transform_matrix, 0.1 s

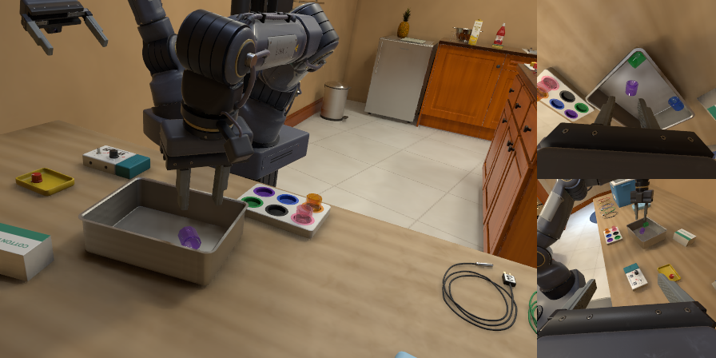R 445 -48 1051, -1 83 -56, 99 -7 -11, 110. L 562 427 917, -13 -18 -97, 87 -50 -3, 40. Camera 955 786 1202, -77 -49 -42, -57 81 11
right matrix: 0.125 0.992 -0.006 0.445 0.558 -0.065 0.827 -0.048 0.820 -0.107 -0.562 1.051; gripper: 0.110
left matrix: 0.480 0.867 -0.134 0.562 0.848 -0.498 -0.182 0.427 -0.224 -0.027 -0.974 0.917; gripper: 0.040

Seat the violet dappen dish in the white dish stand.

right matrix: 0.125 0.992 -0.007 0.445 0.558 -0.064 0.827 -0.049 0.821 -0.107 -0.562 1.051
left matrix: 0.495 0.858 -0.136 0.571 0.828 -0.513 -0.225 0.423 -0.263 -0.001 -0.965 0.906
